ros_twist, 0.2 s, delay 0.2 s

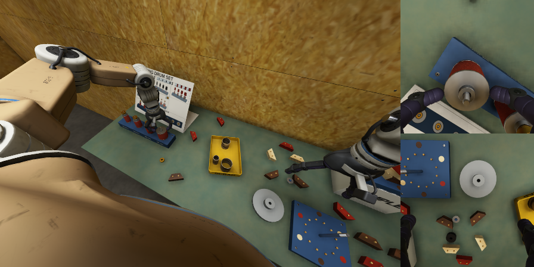R 356 -201 262, 0 0 -100, 0 100 0, 126, tips 0 -74 146, 0 74 147. L 395 445 92, 0 0 -100, -62 79 0, 54, tips 0 35 135, 0 -36 137. Base. Head 28 51. Camera 83 37 653, 55 29 -78, 47 -88 0

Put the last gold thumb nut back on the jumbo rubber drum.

right_twist: {linear: {x: 0.000, y: 0.000, z: 0.000}, angular: {x: 0.00, y: 0.00, z: 0.00}}
right_gripper: {position: 0.126}
right_thumb: {thumb_x: 0.000, thumb_y: 0.000, thumb_z: 0.000}
right_index: {index_x: 0.000, index_y: 0.000, index_z: 0.000}
left_twist: {linear: {x: -0.023, y: -0.012, z: 0.114}, angular: {x: 0.00, y: 0.00, z: 0.00}}
left_gripper: {position: 0.048}
left_thumb: {thumb_x: 0.000, thumb_y: 0.004, thumb_z: 0.007}
left_index: {index_x: 0.000, index_y: 0.019, index_z: 0.004}
cmd_vel: {linear: {x: 0.000, y: 0.000}, angular: {z: 0.00}}
head: {pan: 0.00, tilt: 0.00}
